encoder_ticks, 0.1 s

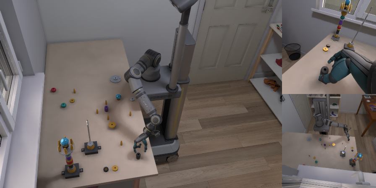R joints -42 79 59 83 -124 69 154, 246 555 67, 3 50 -87, 100 -7 0, 29, tips 13 11 104, 13 68 105, 5 37 62. Torso joints 573. Base. Camera 496 1432 1453, -18 -69 -70, -98 21 5
1571,2951,2718,2991,634,2832,3804,29,13,11,104,13,68,105,5,37,62,573,0,0,2048

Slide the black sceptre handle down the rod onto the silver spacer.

1558,2994,2686,2946,605,2798,3815,29,13,11,105,13,67,105,5,37,62,573,0,0,2048
